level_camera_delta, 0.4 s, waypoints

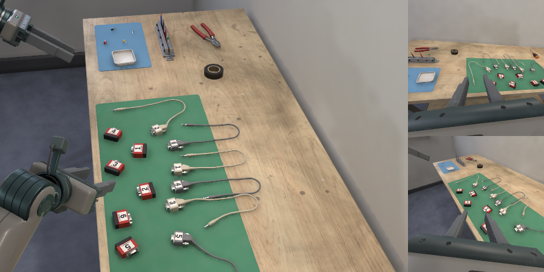R -196 775 735, 26 62 74, 90 14 -42, 52. L -330 721 1136, 85 53 1, 17 -24 -96, 43. Camera 908, 3 66 75, 100 -4 0

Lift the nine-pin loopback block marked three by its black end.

R490565623483494491500 L566539365507494510500
